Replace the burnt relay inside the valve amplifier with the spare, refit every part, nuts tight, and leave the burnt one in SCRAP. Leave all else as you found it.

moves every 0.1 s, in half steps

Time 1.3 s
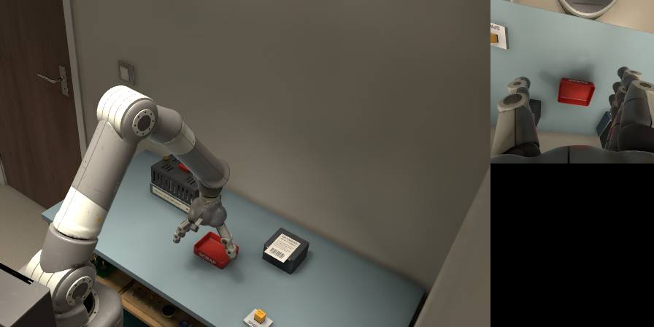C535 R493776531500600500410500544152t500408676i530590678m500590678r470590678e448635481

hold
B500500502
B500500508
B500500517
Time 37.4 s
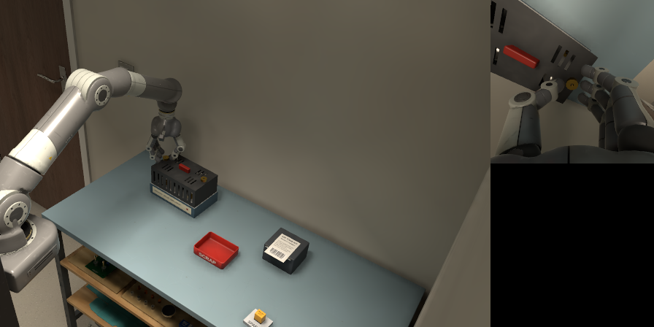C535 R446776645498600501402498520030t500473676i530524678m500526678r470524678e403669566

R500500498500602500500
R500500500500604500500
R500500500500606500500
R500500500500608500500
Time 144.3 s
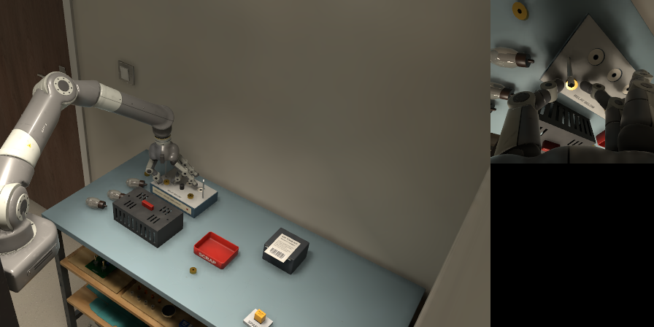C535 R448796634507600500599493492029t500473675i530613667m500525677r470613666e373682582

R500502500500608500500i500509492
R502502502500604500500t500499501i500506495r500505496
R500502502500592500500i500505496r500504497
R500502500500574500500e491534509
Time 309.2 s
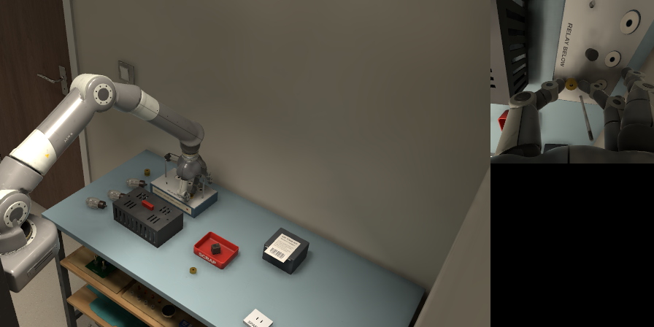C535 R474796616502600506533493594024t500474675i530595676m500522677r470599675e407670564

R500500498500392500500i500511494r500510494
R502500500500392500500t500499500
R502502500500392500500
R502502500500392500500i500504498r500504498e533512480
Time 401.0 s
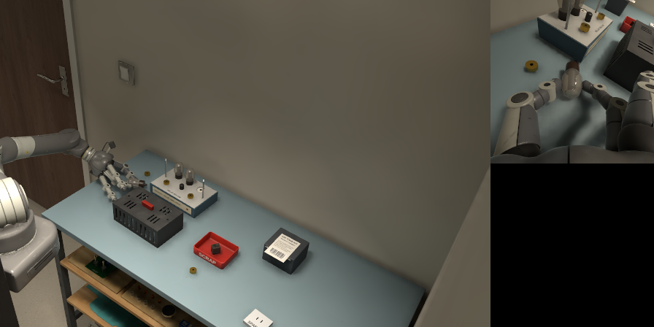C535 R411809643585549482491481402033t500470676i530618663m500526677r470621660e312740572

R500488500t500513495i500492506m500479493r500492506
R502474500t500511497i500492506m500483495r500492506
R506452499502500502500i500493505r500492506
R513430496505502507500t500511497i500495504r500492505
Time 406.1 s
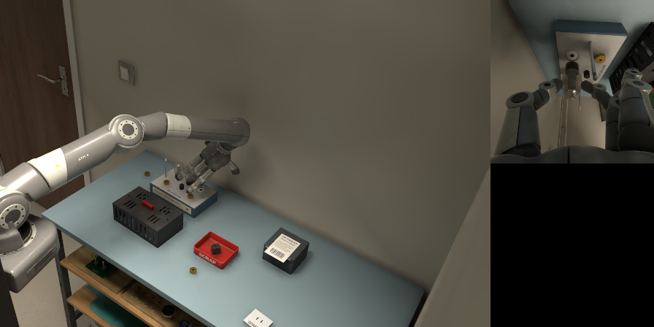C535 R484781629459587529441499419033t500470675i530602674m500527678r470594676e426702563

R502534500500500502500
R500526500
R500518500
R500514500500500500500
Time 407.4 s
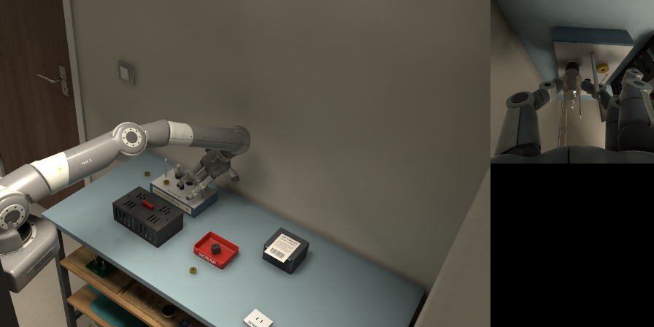C535 R484788629458586529441499419032t500471675i530602674m500526677r470594676e428708562

R500522500
R500526500
hold
hold
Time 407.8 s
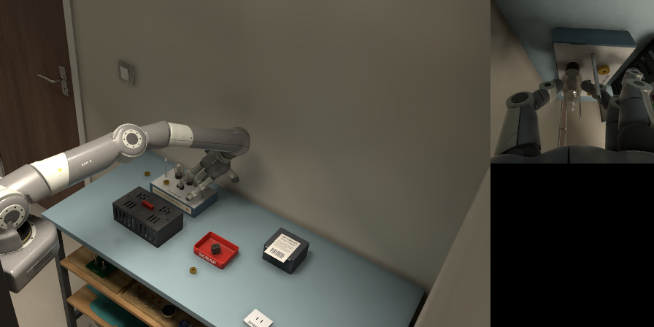C535 R484789629458586529441499419032t500471675i530602674m500526677r470594676e428709562

hold
R500512498
R500504498
R500498498
R500494498
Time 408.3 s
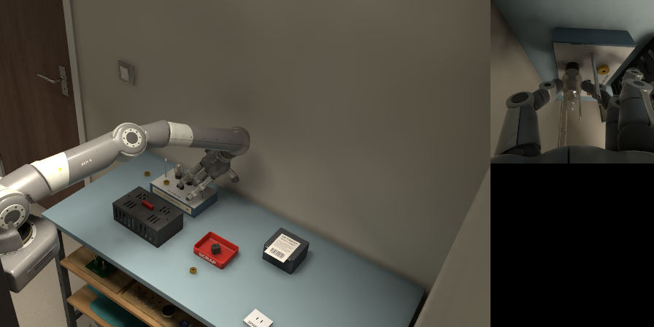C535 R484789629458586529441499419032t500471675i530602674m500526677r470594676e428708562

R502492498t500525491m500462483
Rt500526490m500461482
Rt500527489m500459480
hold
Rt500521493i500505497m500468487
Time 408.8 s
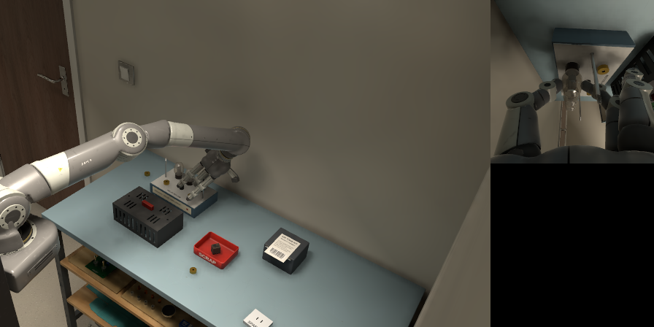C535 R484789629458586529441498419032t500471675i530602674m500526677r470594676e428708562

Rt500507498i500502499m500489497
Rt500499500i500499500m500501500
R500496500t500498500i500498501m500502500
Rt500497500m500502500
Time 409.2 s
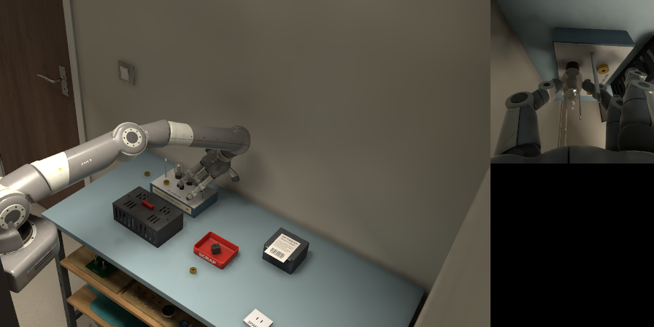C535 R484788629459586529441499419037t500469675i530602674m500529678r470594676e428708562

Rt500496500i500497502m500503500
Rt500496500i500502499m500504500r500506497
Rt500498500i500507496r500509496
Rt500499500i500511493r500518490
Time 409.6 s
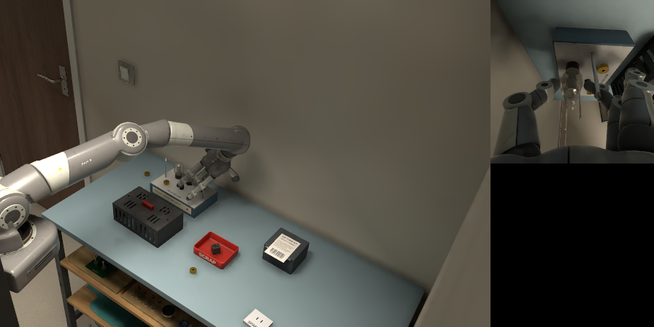C535 R484788629459586529441499419044t500465675i530604673m500533678r470599674e428708562

Rt500499500i500516489r500518489
Ri500511492r500516489
R500502498i500506495r500512491
R500500498i500505496m500501500r500508494
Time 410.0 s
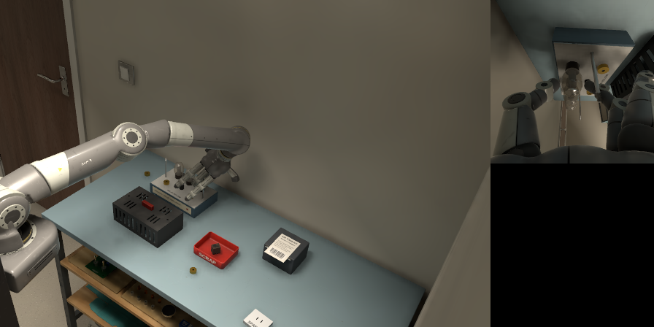C535 R484788629459586529441499419046t500464675i530617664m500533678r470620661e428708562

R500482500i500507494
R498456500i500507494r500502498
R496424499500496498500
R493402495503490496500r500503497
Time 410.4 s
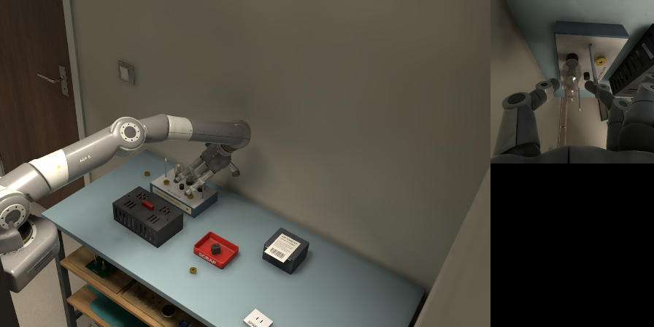C535 R484779629459587529442499419047t500464675i530624658m500534678r470622659e427702562

R482394484510468485500
R465404471520442472500
R452428463525422465500e420384514
R447458459523412463500
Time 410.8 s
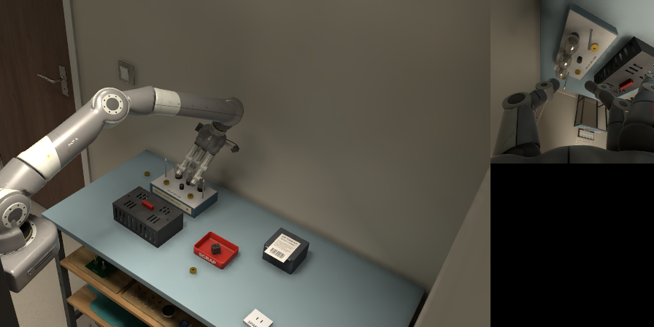C535 R477759623465590526479520404047t500464675i530625657m500534678r470622659e414678565

R447482457521408462500
R447494455519404464500
R445502454517402466500
R445508456515404466500
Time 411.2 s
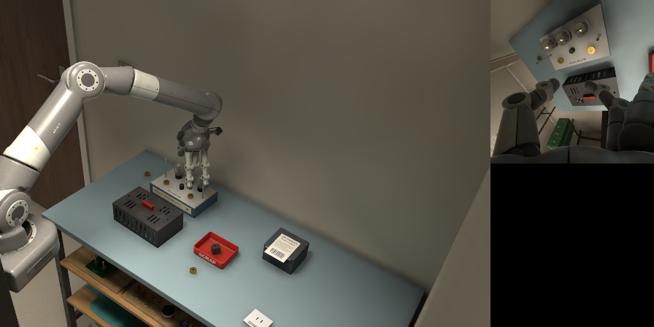C535 R466757613474595520552531421047t500464675i530625657m500534678r470622659e399659561

R447514457510404467500
R447518457508402469500
R447522459506402473500
R447526457503402474500
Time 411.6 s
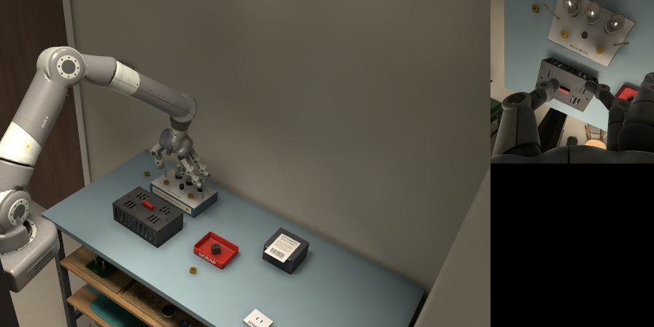C535 R455762604486598513597517482047t500464675i530625657m500534678r470622659e390645552

R447530457501402476500
R447534457499402478500
R449538459495404479500
R453540461494410481500
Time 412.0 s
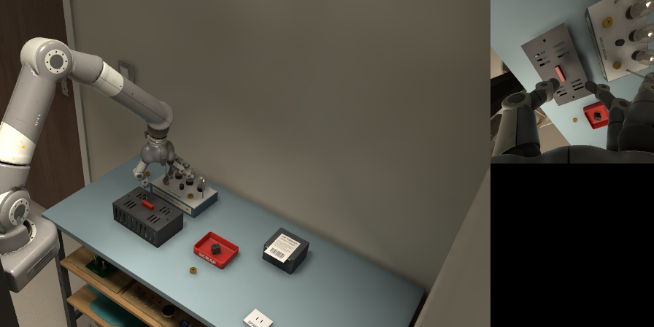C535 R443769594496600506584500554047t500464675i530625657m500534678r470622659e384637544

R463536471494432487500
R476528481495458491500
R489516492497480496500
R496506497
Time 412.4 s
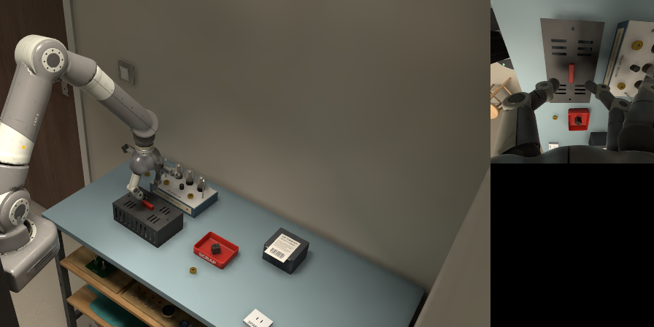C535 R438775590502600503558496581047t500464675i530625657m500534678r470622659e383636543

hold
hold
hold
hold
hold
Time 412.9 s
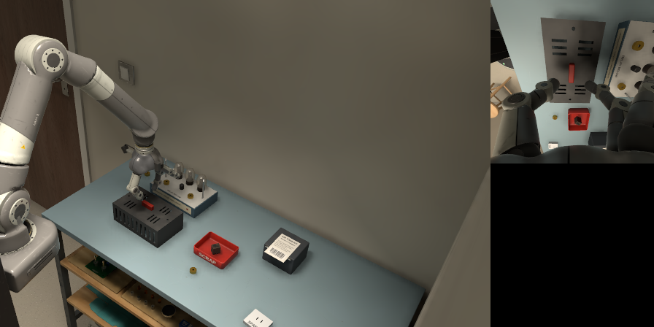C535 R438775589502600503559496581047t500464675i530625657m500534678r470622659e383636543

R500518500t500508500m500491500r500503497
R502538502t500502500m500495499r500502498e509518523
R502550502t500511498i500497502m500482495r500499500e514526530
R500552502t500504500i500500499m500495500r500503497e519526527
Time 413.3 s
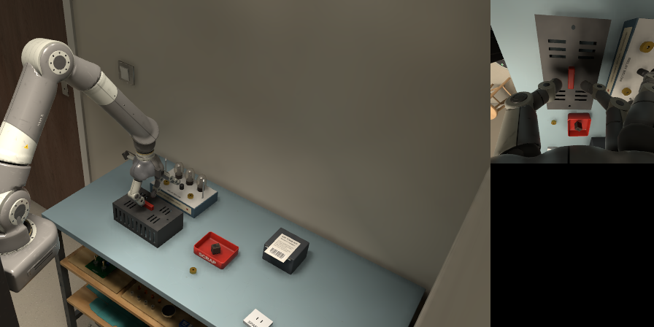C535 R438784590502600502559497581028t500471675i530622659m500522676r470619662e385640547

R500542500i500501499e516520518
R500526498t500502500m500499501e511512511
R498512500t500513496i500496504m500480493r500502498e505506505
Rt500502500i500499501m500495499r500504496e502502500
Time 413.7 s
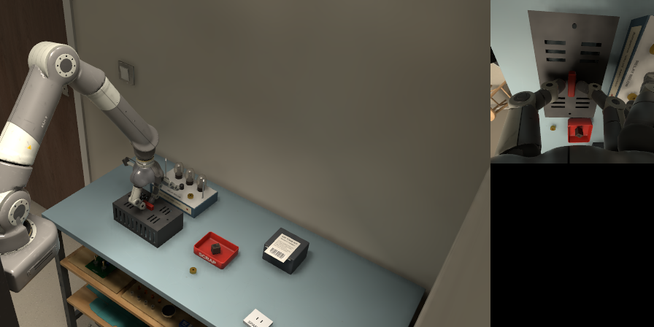C535 R438789590502600503559497581013t500478674i530623659m500514675r470619662e387643550

Rt500499501i500501499m500507502r500503497
Rt500495503m500513504r500503497
Rt500501501m500500502r500506495
Rt500503501m500497501
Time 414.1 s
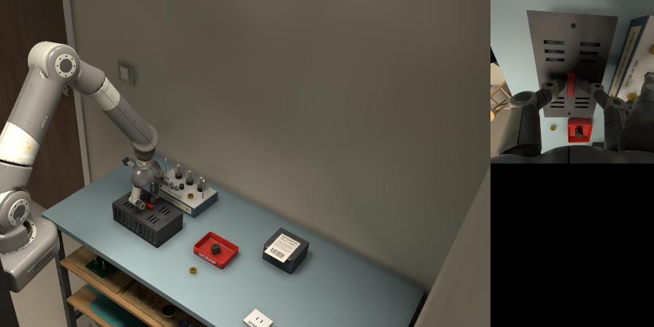C535 R438789590502600503559497581023t500475676i530625657m500521678r470620661e387643550

Rt500505500m500494500
Rt500505500m500494500
Rt500505500m500494500
Rt500500499m500494500
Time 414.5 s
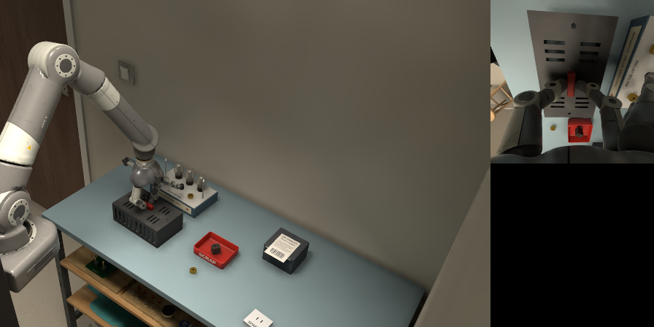C535 R438789590502600503559497581012t500480676i530625657m500515679r470624657e387643550

R502500500t500499500m500494500
Rt500505498i500499501m500493497
Rt500515495i500494505m500481491r500497503
Rt500524490i500493506m500470483r500493506
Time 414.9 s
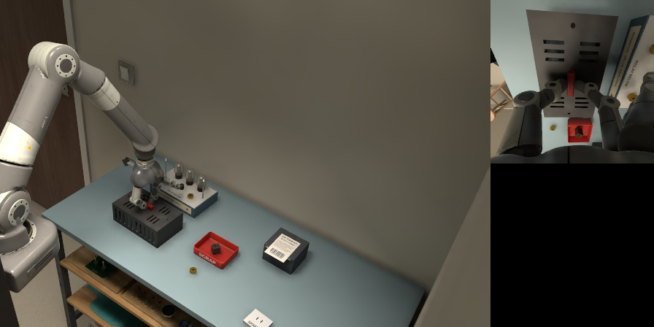C535 R438789590502600503559497581008t500480676i530622660m500512678r470623659e387643550

R500498500t500525489i500492506m500467481r500491508
R500488500i500492506m500466480r500492506
R502470502i500492506r500491506
R503440504i500492505r500494504
